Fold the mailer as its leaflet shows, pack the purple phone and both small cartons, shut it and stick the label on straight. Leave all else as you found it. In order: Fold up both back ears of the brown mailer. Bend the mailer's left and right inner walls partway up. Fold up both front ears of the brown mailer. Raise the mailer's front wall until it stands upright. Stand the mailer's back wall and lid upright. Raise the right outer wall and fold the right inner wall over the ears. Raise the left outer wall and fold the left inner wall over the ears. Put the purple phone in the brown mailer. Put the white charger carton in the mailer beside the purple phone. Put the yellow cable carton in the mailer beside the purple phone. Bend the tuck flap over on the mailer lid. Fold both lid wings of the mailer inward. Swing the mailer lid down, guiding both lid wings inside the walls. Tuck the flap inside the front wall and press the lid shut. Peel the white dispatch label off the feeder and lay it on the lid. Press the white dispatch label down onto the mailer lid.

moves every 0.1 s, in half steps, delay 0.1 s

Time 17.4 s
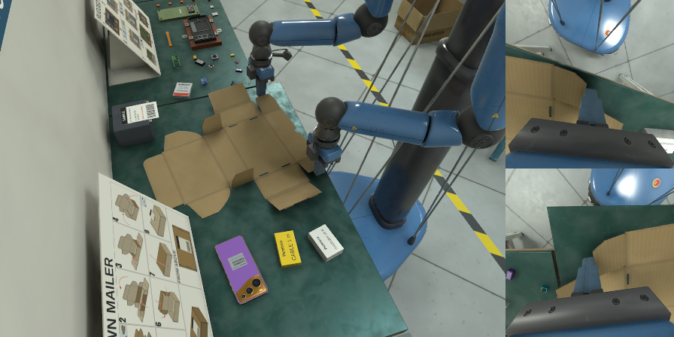C553 R501711492500600501545501411000e581645496 L543712408501600499545499411000e620643388

R523456454 L475452547
R527466444 L469464558
R530484436497500497500 L466482566503500503500
R531502433491500495500 L467498568508500503500
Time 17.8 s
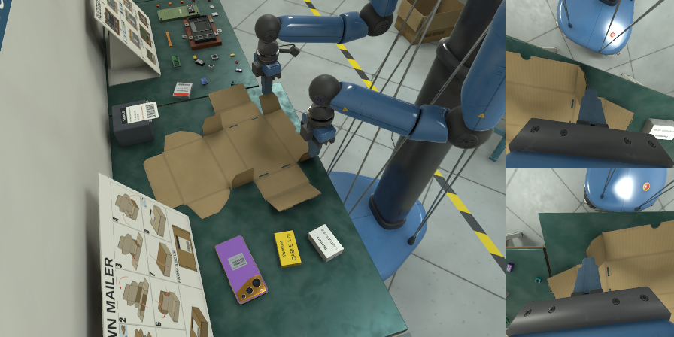C553 R507701481500600501545501411000e584644497 L538702418500600499545499411000e613644388

R530522436478500490500 L469522562522500510500
R530542445467500484500 L475542555533500516500
R523552459469500485500 L483552541531500515500
R514552472478500490500 L487552525523500512500
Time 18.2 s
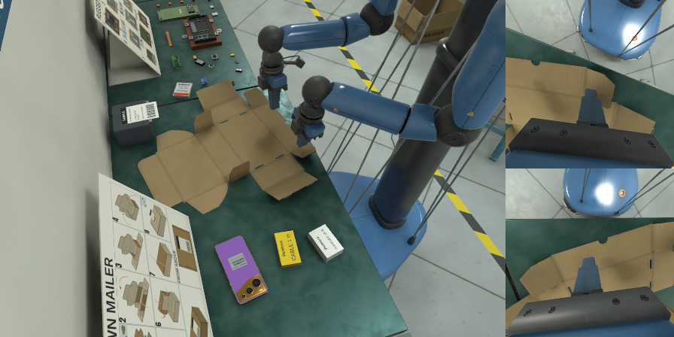C553 R513706470507599487545485412000e586644498 L532706430494599513544515412000e609645390

R506540484 L493540514
R503522492 L496522506
R503488497 L499490503
R499456503503500501500 L501456497497500499500
